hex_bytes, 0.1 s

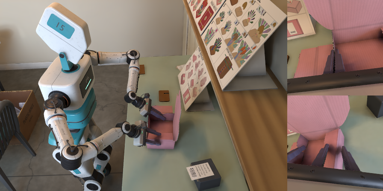R 21 1098 985, 67 68 30, -7 46 -89, 46. L 63 1142 1202, 76 64 -6, -8 0 -100, 2. Base. Camera 1171, -3 62 78, 100 6 0

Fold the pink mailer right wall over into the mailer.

7E17F382072884E74BA46800800800800800800FFF800800800
